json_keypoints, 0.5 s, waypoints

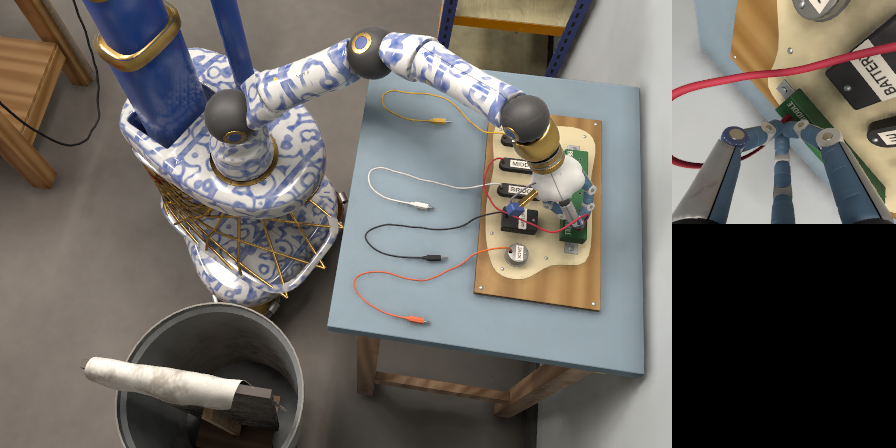R 743 181 68, 62 3 -79, -51 78 -37, 1, tips 0 -9 146, 5 3 144, -10 3 146. Base. Camera 707 -435 1163, -26 29 -92, 80 60 -3
{"arm": {"points": [669.1, 177.0, 162.5, 748.6, 173.0, 72.1, 737.8, 189.4, 64.4], "thumb": [0.0, -9.2, 146.1], "index": [4.8, 3.2, 144.4], "middle": [-10.1, 3.2, 145.8]}, "base": [0.0, 0.0, 0.000]}

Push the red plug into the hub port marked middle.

{"arm": {"points": [670.7, 177.8, 148.6, 749.3, 174.5, 57.4, 738.9, 190.3, 50.1], "thumb": [0.0, -4.0, 144.1], "index": [2.5, 1.5, 142.7], "middle": [-3.4, 1.7, 142.7]}, "base": [0.0, 0.1, 0.000]}
